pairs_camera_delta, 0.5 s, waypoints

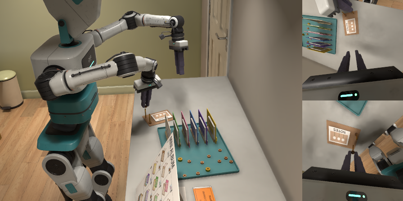R -31 19 1721, -9 72 69, -88 28 -39, 13. L 153 -150 1742, 10 96 28, -39 -22 89, 22. Base. Camera 1761, -6 -87 -49

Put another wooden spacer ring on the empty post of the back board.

R: position x=-4 y=+3 z=+10 grip=-13 | L: position x=+0 y=+0 z=+0 | base forward=+0 left=+0 turn_left=+0.0
